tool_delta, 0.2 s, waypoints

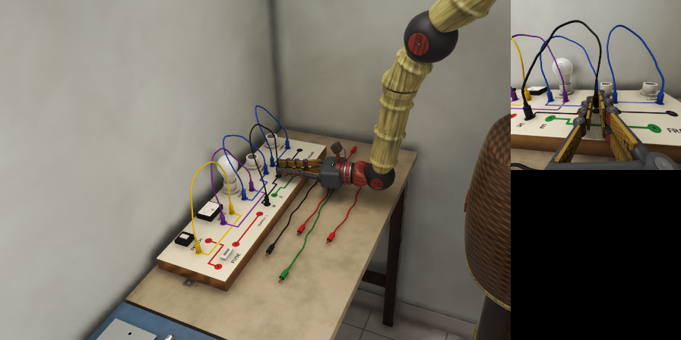R 9 814 1226, -92 9 37, 37 -1 93, 12. Base. Camera 878, -5 55 83, 100 9 0

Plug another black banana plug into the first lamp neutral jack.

R495499501500499500489 B500500500
